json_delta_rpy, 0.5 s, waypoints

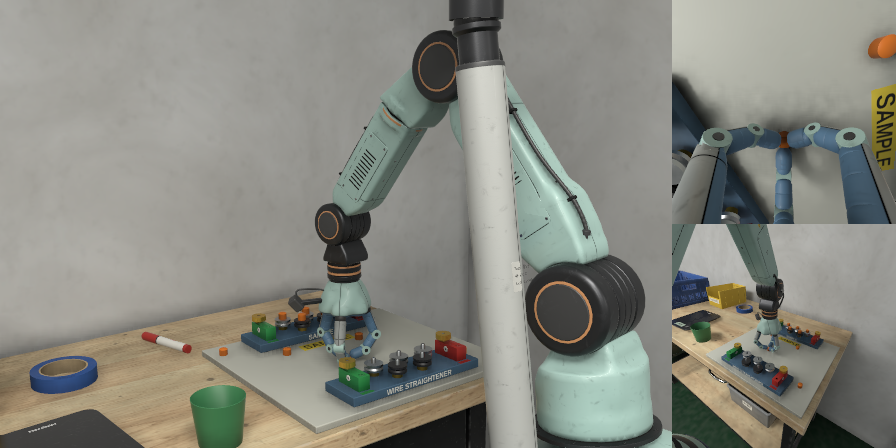R 415 69 20, -1 0 -100, 67 -75 0, 10, tips 0 -12 132, 12 6 133, -12 7 132. Base. Camera -599 803 509, 80 -57 -19, -58 -81 -2

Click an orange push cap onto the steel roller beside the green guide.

{"arm": {"position": {"x": -30.5, "y": 5.6, "z": 57.4}, "grip": 0.00, "thumb": {"thumb_x": 0.0, "thumb_y": 3.9, "thumb_z": -2.8}, "index": {"index_x": -7.2, "index_y": -3.0, "index_z": -4.1}, "middle": {"middle_x": 6.0, "middle_y": -4.0, "middle_z": -4.0}}, "base": {"forward": 0.0, "left": 0.1, "turn_left": 0.0}}
